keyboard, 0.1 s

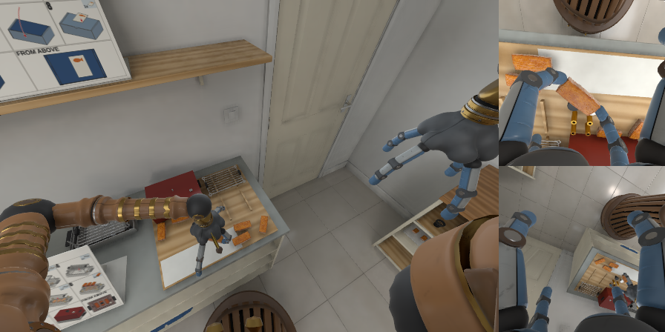R 435 377 299, 0 100 0, -99 0 -12, 195, tips 0 -110 179, 109 0 179, 0 109 179, -109 0 179. L -160 805 291, 1 100 1, -23 1 -97, 195, tips 0 142 158, 50 0 181, 0 -139 161, -51 0 182. Base. Camera 906, 0 75 66, 100 0 0

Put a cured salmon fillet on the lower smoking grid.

L> a18 r12 w6 e2
